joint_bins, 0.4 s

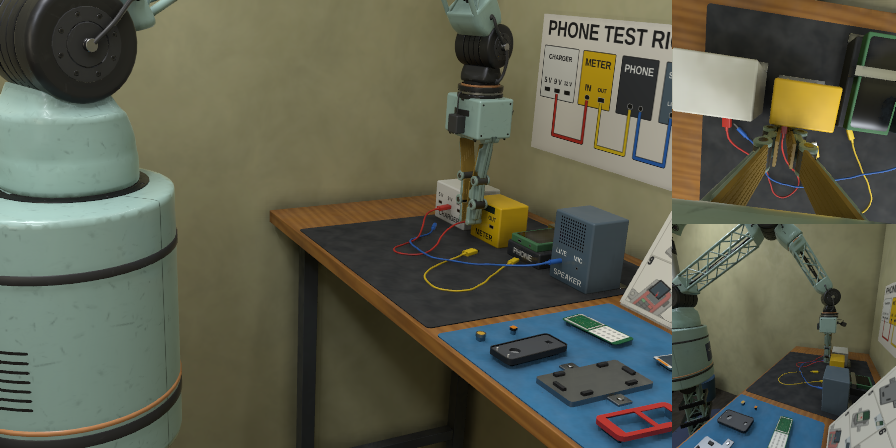R joints 29 56 90 0 34 19, 788 -413 60, 0 0 -100, -74 -67 0, 11. Torso joints 230. Base. Camera -825 -620 523, 91 28 -30, 30 -95 3

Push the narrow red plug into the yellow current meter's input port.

128 128 128 131 131 125 32 128 128 128 128
